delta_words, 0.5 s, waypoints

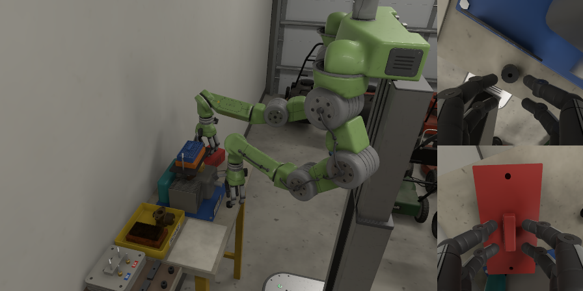R -54 823 1325, 0 100 0, 85 0 -53, 32, tips 19 -24 147, 18 24 147, -18 24 147, -18 -24 147. L 66 873 1048, 1 100 0, -24 0 97, 33, tips 18 25 146, 18 -24 146, -18 -25 147, -18 25 146. Base. Camera 1771, 0 51 86, 100 0 0

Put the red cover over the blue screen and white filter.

R left 1 down 12 tipaway 0 close 14t500508500i500492500m500491500r500507500 L right 0 open 1t500500500i500500500m500500500r500501500 B500500500
